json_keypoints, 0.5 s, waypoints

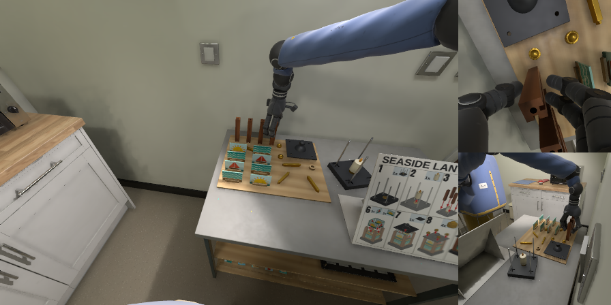R 891 50 94, 0 0 -100, -97 26 0, 35, tips 0 -29 177, 15 27 178, -15 28 178. Base. Camera 137 24 612, 70 23 -68, 32 -95 0
{"arm": {"points": [890.1, 50.5, 214.1, 917.0, 43.3, 94.3, 864.3, 57.6, 94.0], "thumb": [0.0, -29.3, 176.7], "index": [15.2, 27.5, 177.7], "middle": [-15.2, 28.1, 178.3]}, "base": [0.0, 0.0, 0.000]}

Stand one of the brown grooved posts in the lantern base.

{"arm": {"points": [890.2, 50.6, 214.2, 907.9, 45.9, 94.3, 873.6, 55.2, 94.1], "thumb": [0.0, -19.2, 176.7], "index": [15.2, 19.6, 177.7], "middle": [-15.2, 16.4, 178.4]}}
